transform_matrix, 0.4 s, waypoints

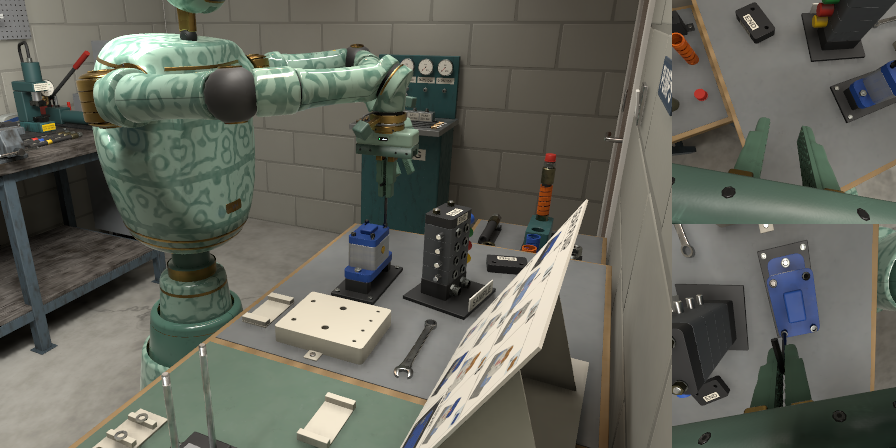R 556 -47 193, 0 1 -100, -100 -2 0, 5. L 516 174 176, 48 -32 -82, -54 -84 0, 30. Base. Camera 908 -1000 506, -41 84 -35, 90 43 0
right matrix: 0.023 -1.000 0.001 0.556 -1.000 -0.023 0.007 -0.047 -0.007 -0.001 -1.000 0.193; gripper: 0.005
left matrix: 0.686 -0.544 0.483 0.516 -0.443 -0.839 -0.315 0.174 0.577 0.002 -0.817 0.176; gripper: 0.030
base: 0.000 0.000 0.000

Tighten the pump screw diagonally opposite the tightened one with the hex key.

right matrix: -0.792 -0.611 0.008 0.555 -0.611 0.792 0.003 -0.046 -0.009 -0.002 -1.000 0.192; gripper: 0.000
left matrix: 0.686 -0.544 0.483 0.516 -0.443 -0.839 -0.315 0.173 0.577 0.002 -0.817 0.176
base: 0.000 0.000 0.001
